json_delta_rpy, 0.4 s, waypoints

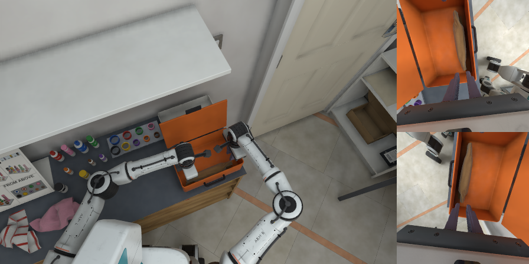R 528 -336 157, 0 0 -100, 92 39 0, 21. L 448 -143 158, 0 0 -100, -92 -38 0, 21. Base. Camera 146 -194 1281, 40 0 -91, 0 -100 -1

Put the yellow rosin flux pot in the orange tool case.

{"right": {"position": {"x": 0.3, "y": 0.3, "z": -0.5}, "rotation": {"roll": 0.0, "pitch": 0.1, "yaw": 0.0}}, "left": {"position": {"x": -11.5, "y": 41.4, "z": 4.4}, "rotation": {"roll": -1.3, "pitch": -0.4, "yaw": 7.7}, "grip": 0.22}}
